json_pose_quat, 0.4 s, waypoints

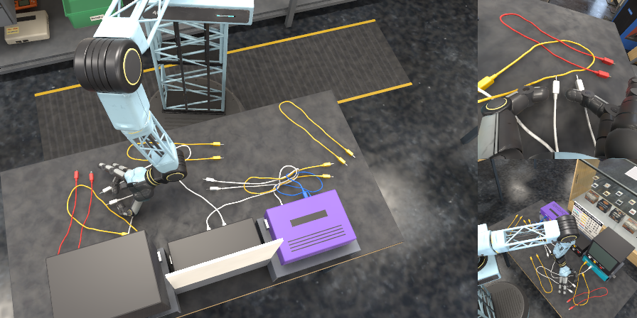R 655 -211 19, 21 -75 -63, -91 -39 15, 28, tips 0 -27 158, 30 125 157, 0 24 160, -30 125 157. Base. Camera 1095 138 1374, -41 5 -91, 0 100 6
{"arm": {"position": [0.655, -0.211, 0.019], "rotation": [0.291, 0.769, -0.472, 0.318], "gripper": 0.028, "thumb": [0.000, -0.027, 0.158], "index": [0.030, 0.125, 0.157], "middle": [0.000, 0.024, 0.160], "ring": [-0.030, 0.125, 0.157]}, "base": [0.000, 0.000, 0.000]}

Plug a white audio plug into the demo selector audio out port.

{"arm": {"position": [0.659, -0.221, 0.017], "rotation": [0.290, 0.770, -0.471, 0.318], "gripper": 0.018, "thumb": [0.000, -0.022, 0.158], "index": [0.030, 0.125, 0.156], "middle": [0.000, 0.019, 0.160]}}
